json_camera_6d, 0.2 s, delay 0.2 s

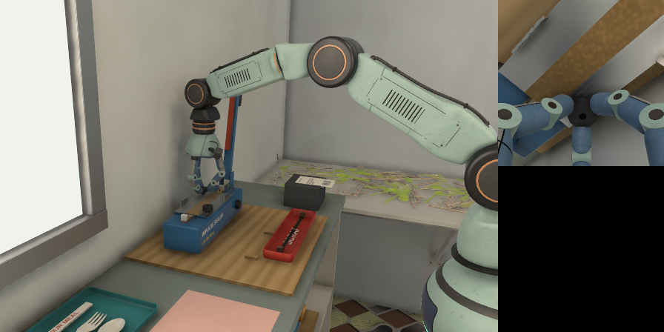R -123 56 1097, -3 96 28, -100 -4 1, 20, tips 0 -16 145, 16 9 146, -17 10 146. Base. Camera 456, 3 -96 -27
{"arm": {"position": [-0.123, 0.056, 1.097], "rotation": [-0.017, 0.282, -0.959, -0.999, -0.038, 0.006], "gripper": 0.020, "thumb": [0.000, -0.016, 0.145], "index": [0.016, 0.009, 0.146], "middle": [-0.017, 0.010, 0.146]}, "base": [0.000, 0.000, 0.000]}

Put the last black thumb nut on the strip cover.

{"arm": {"position": [-0.124, 0.057, 1.095], "rotation": [-0.794, 0.147, -0.589, -0.607, -0.243, 0.757], "gripper": 0.005, "thumb": [0.000, -0.005, 0.140], "index": [-0.002, 0.003, 0.137], "middle": [0.001, 0.002, 0.137]}, "base": [0.000, 0.000, 0.000]}
